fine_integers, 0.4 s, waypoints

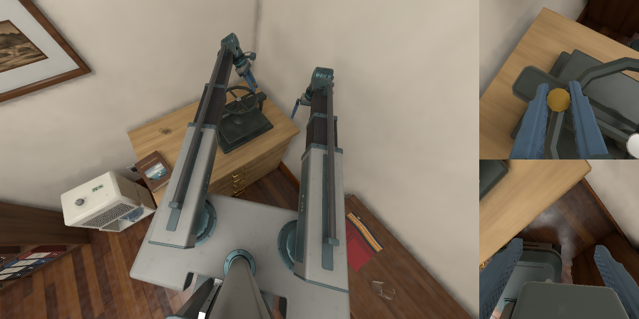R 663 -177 928, 0 0 -100, 0 -100 0, 80. L 779 94 970, -10 -56 -82, -99 17 0, 21. Camera 24 14 1608, 43 10 -90, 21 -98 0
66297,-17750,92765,31410,2,-40,8000,77900,9371,96998,16890,-20118,5324,2127

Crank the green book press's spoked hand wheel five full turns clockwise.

66248,-17801,92739,31416,1,-16,8000,68068,6761,97078,16859,-20115,5406,1683
